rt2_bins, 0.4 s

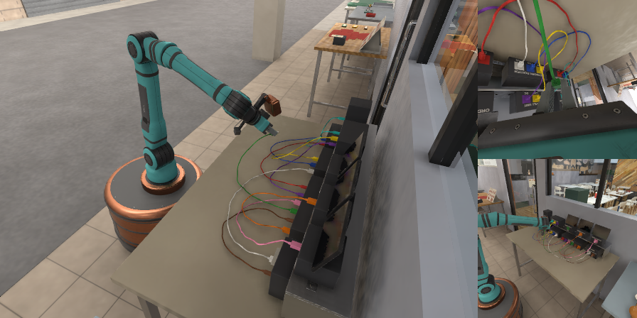R 700 -177 184, 56 47 -68, -63 77 1, 15. Camera 773 -1183 783, -17 79 -60, 98 22 1

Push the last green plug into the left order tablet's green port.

0 158 91 147 128 128 71 255
